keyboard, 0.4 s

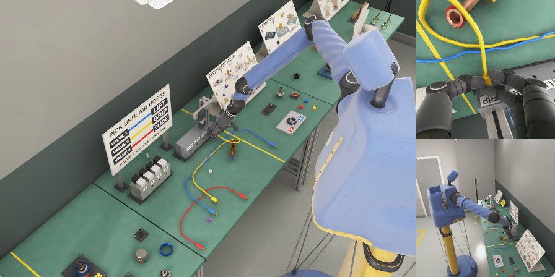R 40 1653 1670, -40 91 12, -71 -22 -67, 0, tips 0 -13 161, 15 14 162, -15 1 157. Camera 1699, 0 71 70, 100 0 0

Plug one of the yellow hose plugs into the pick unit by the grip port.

> a5 r1 s2
